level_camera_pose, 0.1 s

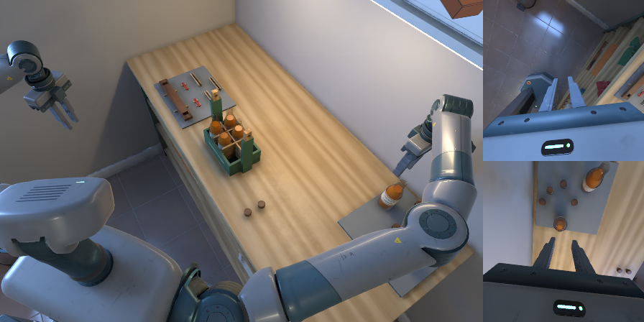R 513 797 509, 0 100 0, -85 0 -53, 42. L -576 775 677, 0 100 0, 35 0 94, 24. Base. Camera 1034, 0 83 56, 100 0 0
R628699377500600500415500447042 L356694419500600500535500594024 B500500500

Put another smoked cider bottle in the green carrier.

R635706374501600500415500447042
